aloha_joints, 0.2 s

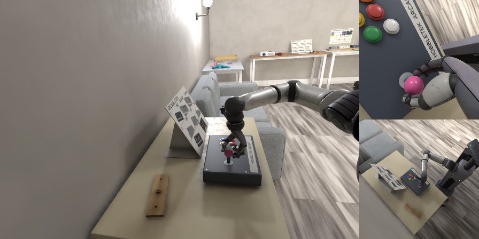R joints 144 92 35 121 90 93 31, 377 -335 108, 55 -2 -84, -84 2 -55, 38, tips 12 14 105, 20 65 106, 5 65 105, -8 34 55. Torso joints 744. Base. Camera 542 379 553, 3 -93 -37, -100 0 -9
[2.515, 1.600, 0.613, 2.104, 1.576, 1.628, 0.546, 0.48, 0.012, 0.014, 0.105, 0.020, 0.065, 0.106, 0.005, 0.065, 0.105, -0.008, 0.034, 0.055, 0.744, 0.000, 0.000, 0.000]

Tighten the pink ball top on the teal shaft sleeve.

[2.518, 1.653, 0.633, 2.091, 1.498, 1.682, -0.190, 0.48, 0.012, 0.014, 0.105, 0.020, 0.065, 0.106, 0.005, 0.065, 0.105, -0.008, 0.034, 0.055, 0.744, 0.000, 0.000, 0.000]
